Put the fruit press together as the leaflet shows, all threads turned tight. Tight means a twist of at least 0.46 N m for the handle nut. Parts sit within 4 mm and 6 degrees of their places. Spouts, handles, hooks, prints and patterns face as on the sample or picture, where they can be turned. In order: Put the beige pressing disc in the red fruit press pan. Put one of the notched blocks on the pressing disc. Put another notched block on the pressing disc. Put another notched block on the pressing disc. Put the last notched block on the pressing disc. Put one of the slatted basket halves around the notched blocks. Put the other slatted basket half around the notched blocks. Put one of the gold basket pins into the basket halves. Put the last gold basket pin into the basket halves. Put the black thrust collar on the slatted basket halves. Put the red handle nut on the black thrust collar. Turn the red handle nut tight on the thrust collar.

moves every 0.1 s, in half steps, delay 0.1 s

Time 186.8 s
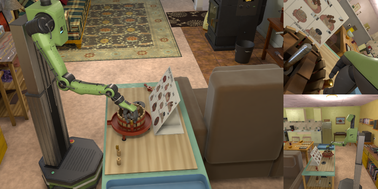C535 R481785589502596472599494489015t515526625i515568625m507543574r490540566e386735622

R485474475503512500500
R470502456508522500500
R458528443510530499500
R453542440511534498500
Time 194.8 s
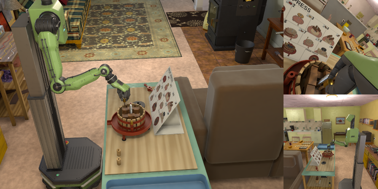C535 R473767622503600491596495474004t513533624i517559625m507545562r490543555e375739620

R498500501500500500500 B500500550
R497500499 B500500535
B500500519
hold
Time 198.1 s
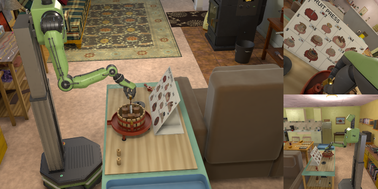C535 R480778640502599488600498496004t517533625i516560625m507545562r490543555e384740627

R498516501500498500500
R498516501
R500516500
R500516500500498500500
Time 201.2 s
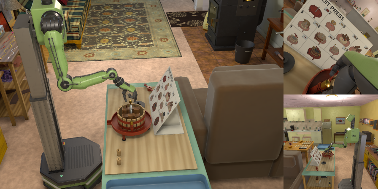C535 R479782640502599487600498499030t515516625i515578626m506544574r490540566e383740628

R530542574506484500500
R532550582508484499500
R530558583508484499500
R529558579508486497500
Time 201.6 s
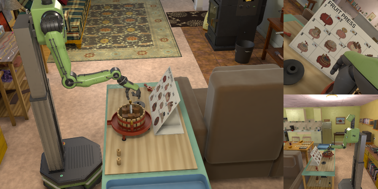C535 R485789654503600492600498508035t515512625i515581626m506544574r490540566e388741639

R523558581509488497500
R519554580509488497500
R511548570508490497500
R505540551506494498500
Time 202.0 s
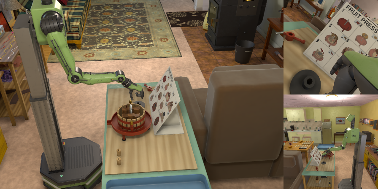C535 R491801671505600498598496518035t515512625i515581626m506544574r490540566e394741651

R501524527504496499500
R499508511
hold
hold
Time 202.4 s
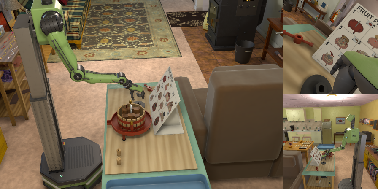C535 R491806678506600501598494521035t515512625i515581626m506544574r490540566e396740655

hold
R500500500500500500500
R499500498
hold
hold
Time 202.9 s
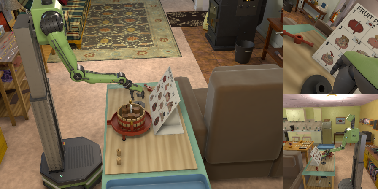C535 R491806678506600501598494521035t515512625i515581626m506544574r490540566e396740655

hold
R500518500
R500536500
R500544500
R500540500
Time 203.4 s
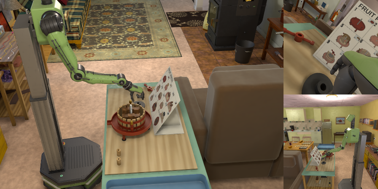C535 R491811678506600501598494521035t515512625i515581626m506544574r490540566e398739656

R500532500
R500522500
R500512500
hold
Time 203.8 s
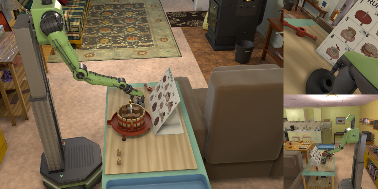C535 R491817678506600501598494521035t515512625i515581626m506544574r490540566e401738656

hold
Rt500505500i500496500
Rt500506500i500495500
Rt500506500i500495500
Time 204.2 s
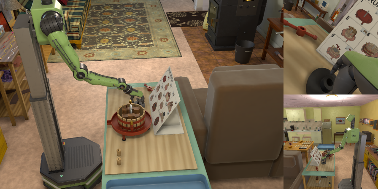C535 R491817678506600501598494521032t515514625i515579626m506544574r490540566e401738656

Rt500504500i500495500
Rt500504500i500494500
Rt500505500i500494500
Rt500505500i500494500
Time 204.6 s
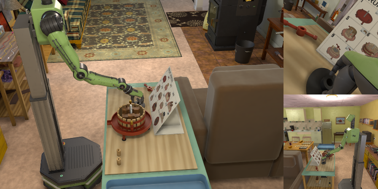C535 R491817678506600501598494521023t515520625i515572626m506544574r490540566e401738656

Rt500505500i500494500
Rt500508498i500491498
Rt502526492i503475491m500500497r500500497
Rt504540483i507462482
R500500500t505544479i508458478m500500497r500500497
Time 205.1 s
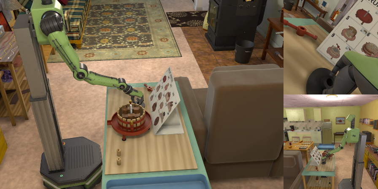C535 R491817678506600501598494521017t515524624i515568625m506544572r490540565e401738656

Rt504538484i507463483m500500497r500500497
Rt503530489i506470488m500500497r500500497
Rt501521494i503477493m500500497r500500497
Rt502521494i504478493m500500497r500500497
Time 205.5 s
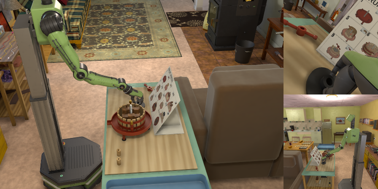C535 R491817678506600501598494521016t515525624i514568625m506544568r490541560e401738656

Rm500500497
R500498500m500500497r500501497
R500488500
R500474500m500501497
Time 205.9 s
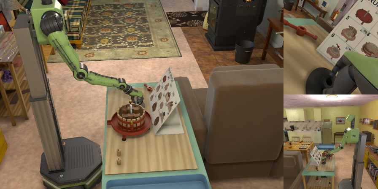C535 R491817678506600501598494521016t515524624i515568625m507544565r490541557e401738656

R506452494500502500500t502524493i504476492r500501499
R509436484500504500500t503527491i504475491
R515428463499512504500t502515494i502488495r500501500
R524420445500518506500t502516494i502487494m500500501
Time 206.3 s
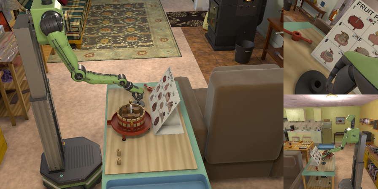C535 R492807675506600500598494519000t516541620i518550621m507545562r490542556e398739655

R522426440500520506500t499493504i497508505m500498512r500498510
R509458463t499495504
Rt500498503i499505504
R498500501t500503501i500497501
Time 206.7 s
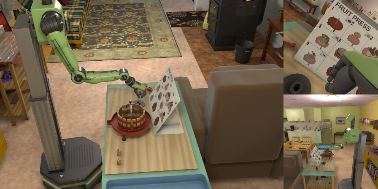C535 R496795666502600500600498508000t515536624i516558626m507543574r490540565e399739649

Rt500506500i501494500
Rt500505500i501493499
R501502502t501510497i502489496m500500499
R496506514506504500500t500500498i500499498
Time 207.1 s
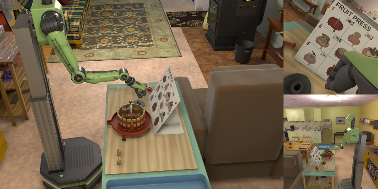C535 R496795666502600500600498508000t515541625i517552626m507543574r490540566e399739649

R490516531513510500500t500484500i499517501m500501500
R482532546522514501500t500473500i498528500
R481546555523516500500t500474500i499526500
R483548548522514501500t500485500
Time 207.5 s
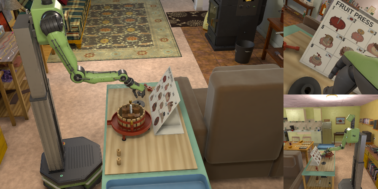C535 R493801675502599513600498499026t515518625i515576626m507544574r490540566e397740653

R485540537517512500500
R492524520t500498500
hold
R501500502
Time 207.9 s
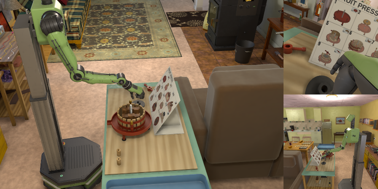C535 R491807680503598521600499494035t515513624i515581625m507544574r490540566e396740655

R501498502500500500500
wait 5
R500518500
R500538500
R498544501
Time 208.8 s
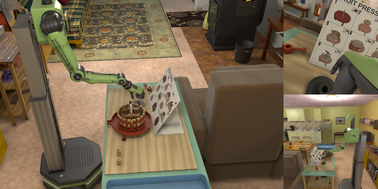C535 R491809680503598521600498494035t515512624i515581625m507544574r490540566e398739655

R500538500
R500530500
R500524500
hold
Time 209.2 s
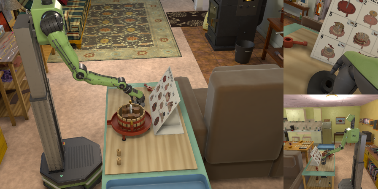C535 R491816681503598521600499494035t515512624i515581625m507544574r490540566e400738656

R500504500
hold
Rt500506500i500495500
hold
Ri500495500
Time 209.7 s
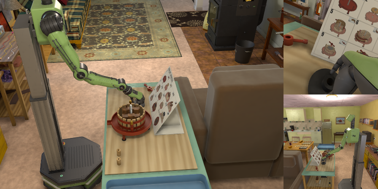C535 R491818681503598521600498494034t515513624i515580625m507544574r490540566e401738656

Rt500504500i500495500
Rt500504500i500495500
Ri500495500
Rt500504500i500495500
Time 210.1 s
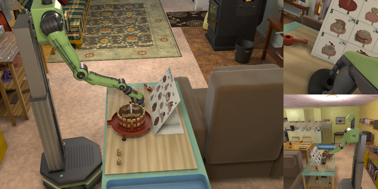C535 R491818681503598521600498494024t515520624i515573625m507544574r490540566e401738656

Rt500504500i500495500
Rt500504500i500495500
Rt500504500i500501500
Rt501516496i502484496m500500499r500500499
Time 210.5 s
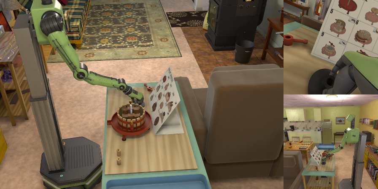C535 R491818681503598521600499494018t515524625i515570626m507544574r490540566e401738656

Rt503532488i505468487m500500497r500500497
Rt505543480i508457478
Rt505541480m500500497r500500497
Rt504542479i508457477m500500497r500500497
Rm500500497
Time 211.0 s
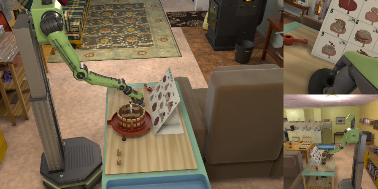C535 R491818681503598521600499494014t516527624i515568625m507544571r490540562e401738656

Rt505541480m500500497r500500497
hold
Rm500500497r500501497
R501494502
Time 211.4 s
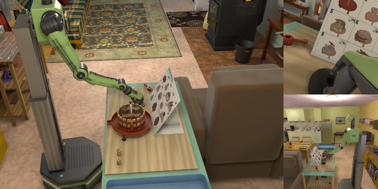C535 R491818680503598521600498494014t515527624i515569625m507544567r490541559e401738656

R501484502m500500497r500501498
R502466499
R505446496
R509426484500506500500t505541480m500501498r500501499
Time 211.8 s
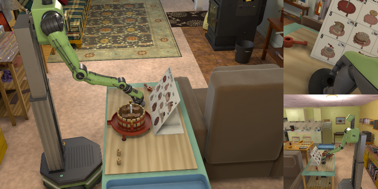C535 R491814680503598521600499494014t515527624i515569625m507544564r490542557e400739656

R514412468501510502500
R517406452501514502500
R512410441499518504500
R505410435501522504500
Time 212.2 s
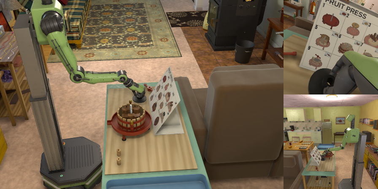C535 R494797673503598520599500486014t515527624i515569625m507545562r490543556e397740652

R498414431499524504500
R490418427499526504500
R485422425499528503500
R479428420498530501500
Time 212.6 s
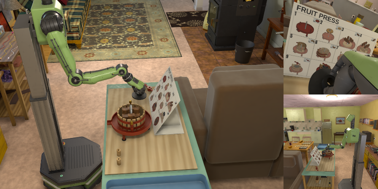C535 R493781658503598520595504468014t515527624i515569625m507545562r490543556e396740642

R474434418498532501500
R469440416498534501500
R468444414497534499500
R468452414497536497500
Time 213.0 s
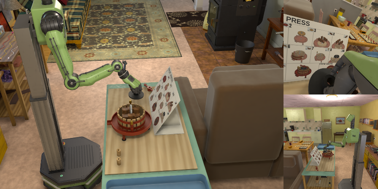C535 R487767638508598517583503444014t515527624i515569625m507545562r490543556e392737625

R470458413496536495500
R472468412496536495500
R475480414496534493500
R480498431498524494500
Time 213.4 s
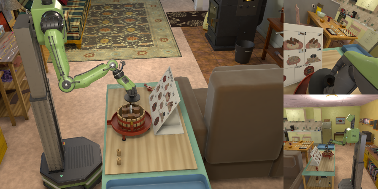C535 R482761620516598512566498425014t515527624i515569625m507545562r490543556e388732609

R490522457499510496500
R496526482
R497514497
hold
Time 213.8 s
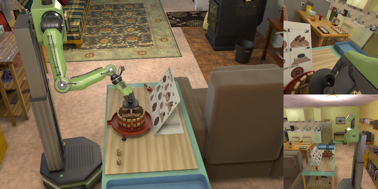C535 R480766614518598511562497422014t514527624i515569625m507545562r490543556e385730606

hold
hold
hold
hold
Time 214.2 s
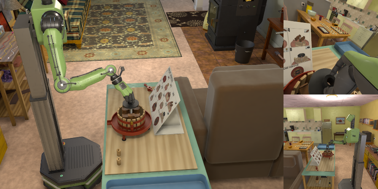C535 R480766614518598511562497422014t514527624i515569625m507545562r490543556e385730605

hold
R498494505
hold
hold
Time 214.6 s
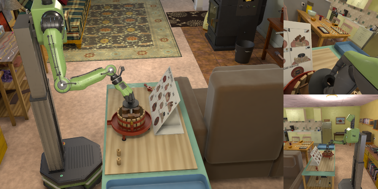C535 R480766614518598511562497422014t514527624i515569625m507545562r490543556e385730605

hold
R499502503
R499506503503502501500
R499510503
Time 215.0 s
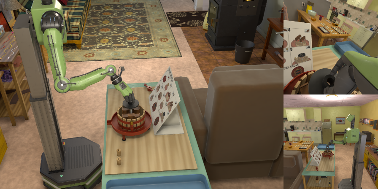C535 R480767614518598511562497422014t514527624i515569625m507545562r490543556e385730606

R499510503502498499500
R499512503500496500500
R499512503500496500500
R499512503500496500500
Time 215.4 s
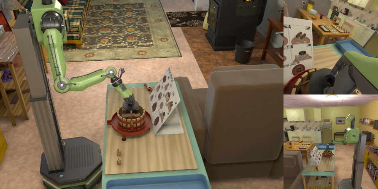C535 R480770614517598512563498422014t514527624i515569625m507545562r490543556e384731606

R498514501500494500500
R498524501500492500500
R499532503500490500500
R497528503500492500500
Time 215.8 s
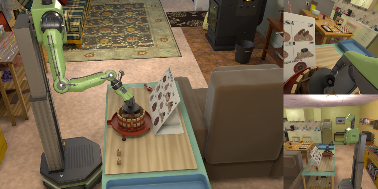C535 R480775614517598513567498425014t514527624i515569625m507545562r490543556e383731607

R499518503500494500500
R499514503499496498500
R499512503499496498500t507541480i508456477
R498504501500498500500
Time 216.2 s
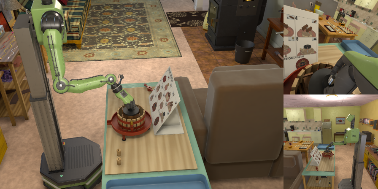C535 R480781614516598514570498429014t514527624i515569625m507545562r490543556e382732608

hold
R498496501
hold
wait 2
R499498503
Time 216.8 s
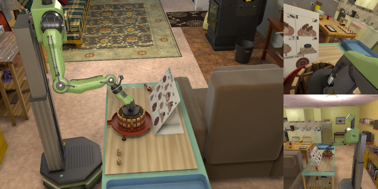C535 R480781614516598513570498429014t515527624i515569625m507545562r490543556e382732608

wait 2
R498502501t503522493i504475492
Rt499500500i500499500
Rt500499500i500502500
Rt500498500i500503500
Rt500497500i500503500
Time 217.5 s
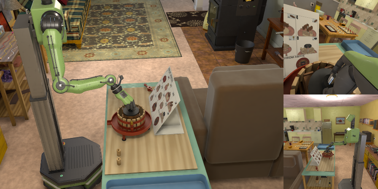C535 R480781614516598514570498429018t515525624i515572626m507545562r490543556e382732609

Rt500491500i500507500m500499503r500499502
Rt500491500i500507500m500499506r500499505
Rt500491500i500503500r500498507
Rm500500506r500498506
Rt499496500m499500506r500499505
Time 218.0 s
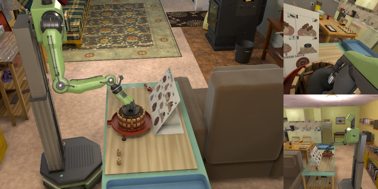C535 R480781614516598514570498429029t516516624i515578626m507544567r490541561e382732609

Rt499498500
Rm500500503
Rr500500501
Rt499500501
hold
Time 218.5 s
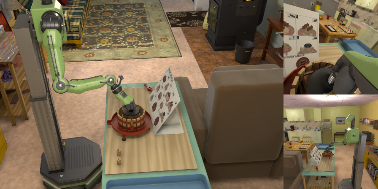C535 R480781614516598514570498429031t515515625i515577626m506544574r490540566e382732609

R500500500t499501501
R500498500
R500480500497500499500t500501500
R500462500
R498450501497502497500
R498454501497502499500
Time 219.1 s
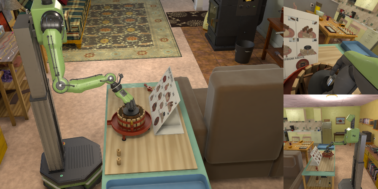C535 R480777614517598512570497429029t515516625i515577626m507544574r490540566e382732607

R498470501497502499500
hold
hold
hold
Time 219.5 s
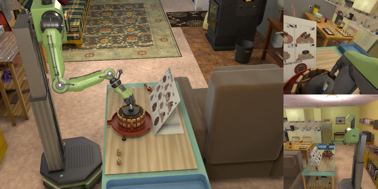C535 R480771614518598511569495428029t515516625i515577626m507544574r490540566e382731606

R501500502
hold
R503500501
hold
hold
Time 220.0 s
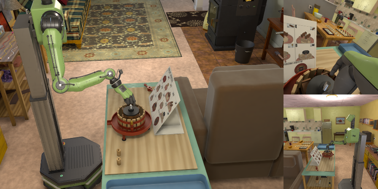C535 R480771614518598511569495428029t515516625i515577626m507544574r490540566e382731606

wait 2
B500500506
B500500517
B500500531
R503500503 B500500542
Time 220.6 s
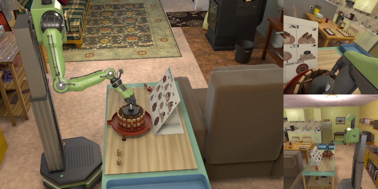C535 R482771618518598511571495430029t515516625i515577626m507544574r490540566e386731607

B500500553
B500500562
B500500569
R500498502 B500500575
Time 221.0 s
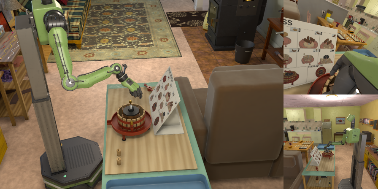C535 R490771637516598514580495440029t515516625i515577626m507544574r490540566e395731613

R500498502500498500500 B500500579
B500500581
R498500502 B500500580
B500500579
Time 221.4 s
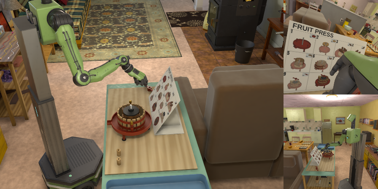C535 R498771671512598517592495460029t515516625i515577626m507544574r490540566e411731626

B500500575
R500500500 B500500568
B500500560
R501500498500500500500 B500500551
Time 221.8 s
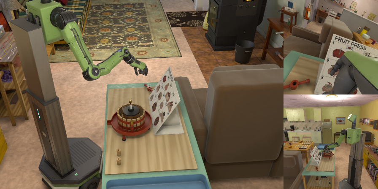C535 R498771705508598519598495481029t515516625i515577626m507544574r490540566e423731641

B500500540
R499500497 B500500528
R499500497 B500500516
R500500496500502500500
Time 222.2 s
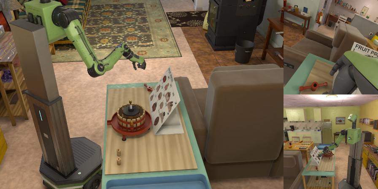C535 R495771724506598520600495494029t515516625i515577626m507544574r490540566e429731652

hold
R500500500500500500500
hold
hold
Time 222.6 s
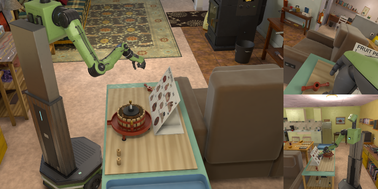C535 R495771724506598520600495494029t515516625i515577626m507544574r490540566e429731652

R514514504496494498500t501497500i500503500
R531532509492488499500
R543558512487480499500
R548576515486476498500
